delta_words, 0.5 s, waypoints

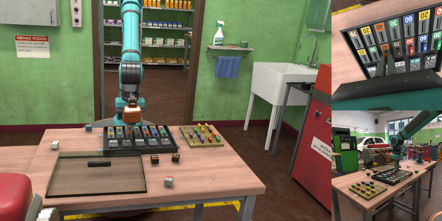R -113 473 1013, 0 100 0, 98 0 21, 7. Camera 532, 2 36 93, 100 -7 0

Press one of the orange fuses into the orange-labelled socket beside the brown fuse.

R left 1 down 6 tipaway 0 close 7
